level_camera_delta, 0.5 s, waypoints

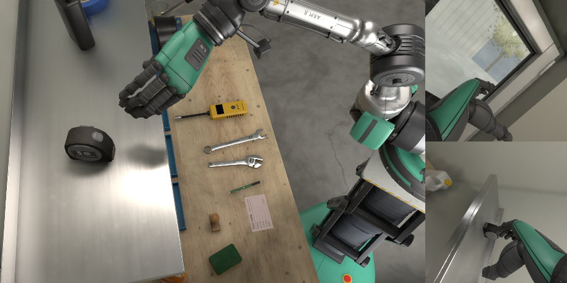R -106 511 373, -81 57 10, -13 0 -99, 80, tips 15 -1 124, 21 94 126, 4 94 125, -12 95 122, -28 96 107. L 630 525 17, -85 2 -52, -52 14 85, 96, tips 15 12 123, 21 -106 124, 4 -106 125, -13 -107 122, -28 -104 102. Camera 587, 1 88 47, 100 -2 0

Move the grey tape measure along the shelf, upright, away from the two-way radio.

R512500436500500500501t500500500i500501500m500501500r500500500l500500500 L500500500
